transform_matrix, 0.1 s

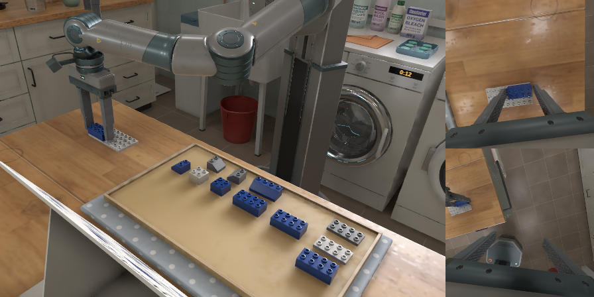R 655 -151 1113, 0 0 -100, 0 -100 0, 128. L 728 179 885, 0 0 -100, 42 -91 0, 75. Base. Camera 848 1099 1390, -40 -75 -53, -89 45 4
right matrix: 1.000 0.000 0.001 0.655 0.000 -1.000 0.003 -0.151 0.001 -0.003 -1.000 1.113; gripper: 0.128
left matrix: 0.906 0.424 0.001 0.728 0.424 -0.906 0.001 0.179 0.001 -0.001 -1.000 0.885; gripper: 0.075
base: 0.000 0.000 0.000

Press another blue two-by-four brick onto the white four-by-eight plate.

right matrix: 1.000 0.000 0.001 0.655 0.000 -1.000 0.002 -0.151 0.001 -0.002 -1.000 1.113
left matrix: 0.906 0.424 0.000 0.723 0.424 -0.906 0.001 0.189 0.001 -0.001 -1.000 0.922
